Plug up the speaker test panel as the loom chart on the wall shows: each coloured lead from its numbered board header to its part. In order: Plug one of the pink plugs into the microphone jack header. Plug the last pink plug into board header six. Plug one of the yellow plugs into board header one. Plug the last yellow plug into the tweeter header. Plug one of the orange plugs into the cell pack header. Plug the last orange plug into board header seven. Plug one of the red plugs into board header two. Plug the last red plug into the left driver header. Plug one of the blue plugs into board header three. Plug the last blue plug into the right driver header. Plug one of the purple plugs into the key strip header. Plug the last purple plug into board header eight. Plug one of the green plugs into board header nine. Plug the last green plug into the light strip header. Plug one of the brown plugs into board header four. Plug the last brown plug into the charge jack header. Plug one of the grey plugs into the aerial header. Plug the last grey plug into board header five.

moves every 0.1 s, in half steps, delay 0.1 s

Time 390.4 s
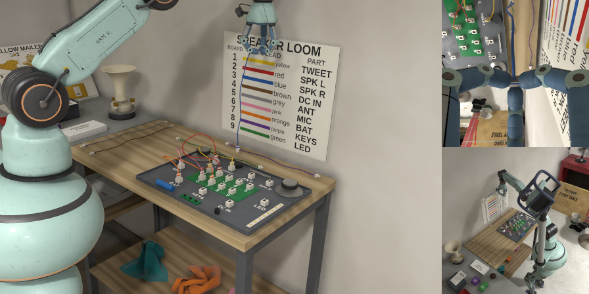C522 R529554574500600500597500525009t500486632i510507633m490506631e459508524

R449494545
R437498555
R435500556
R437500555
R438500557
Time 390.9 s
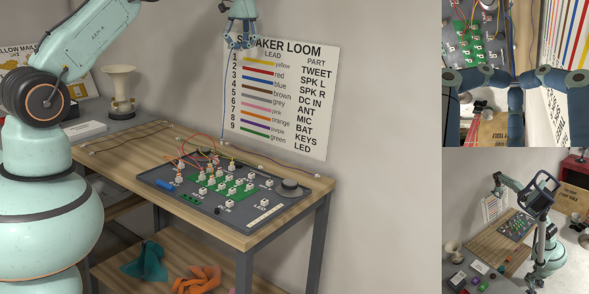C522 R513553587500600499597500525009t500486632i510507633m490506631e450503529

R437500555
R437500555
R438500554
R442500553
R453498543t500508495i485490485m510497495
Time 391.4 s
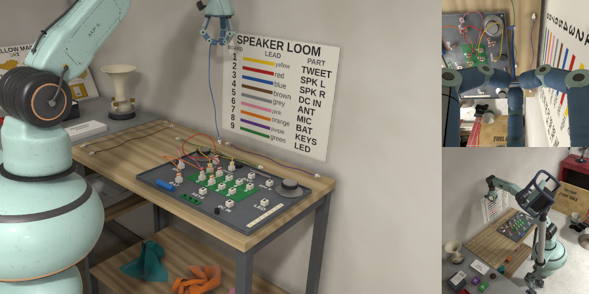C522 R496553602500600499597500525009t500486632i510507633m490506631e442502535

R460500530
R456500507
R447498488501500502500t500507496i487491487m508498496
R440498480t500506497i488491488m507499497
R442498479t500507496i486491487m508498496
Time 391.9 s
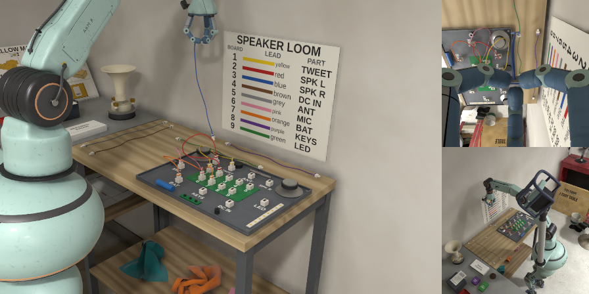C522 R482553604500600500597500525009t500486632i510507633m490506631e434494532

R440498480t500508495i485490485m509497495
R440498480m510497495
R440498480t500505497i488491488m506500498
R440498480
R440500480
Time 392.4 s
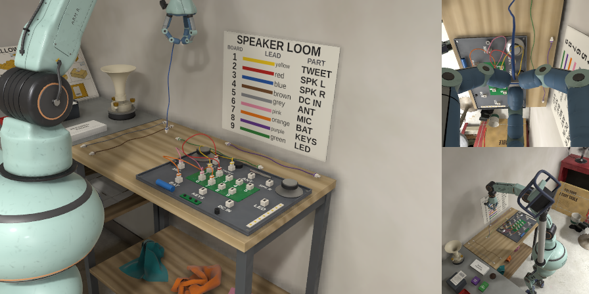C522 R465553598500600500597500525009t500486632i510507633m490506631e423484523

R443500480
R453498485
R467498489
R485500495
R496500498
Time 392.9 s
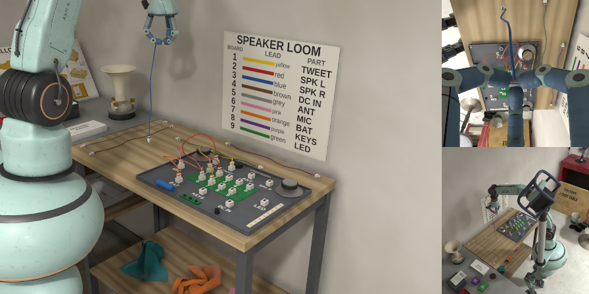C522 R455553594500600500597500525009t500486632i510507633m491506631e418479517

hold
hold
R500502500
R503514497
R508530493
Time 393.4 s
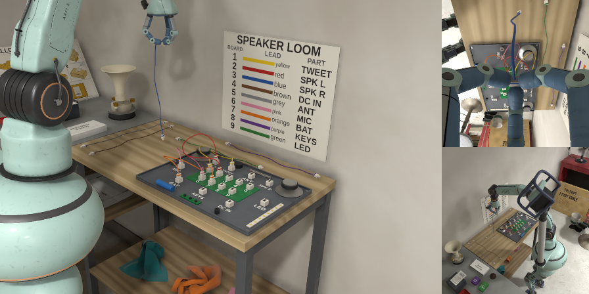C522 R455554594500600500597500525009t500486632i510507633m491506631e418479517

R515544484
R526552472
R540552457
R553548446i487491487m507499497
R558544439t499507497i486490486m508498496
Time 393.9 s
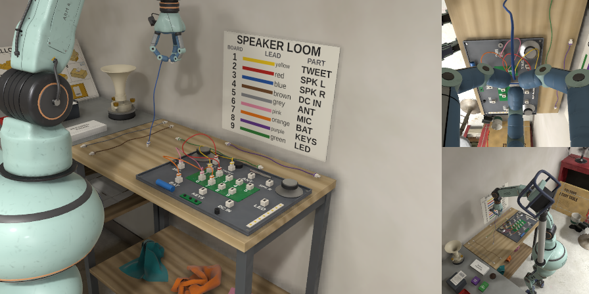C522 R463568585499600500597501525009t500486632i510507633m491506631e421479515

R561542436t499508495i485490484m509497494
R561544436i484489483m510497494
R558548439
R557554440500500500500
R554558443503498503500
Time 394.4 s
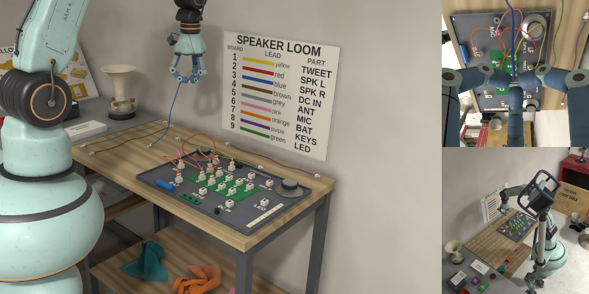C522 R480581568499600500597501525009t500486632i510506633m491506631e427480512

R552562447505498503500
R550568448507498505500t499507496i486490485m508498496
R546572452505498506500t499505497i487491487m506499497
R541576456505498506500i488491488m506500498
R538578459507498505500t499506497i486491487m507499497
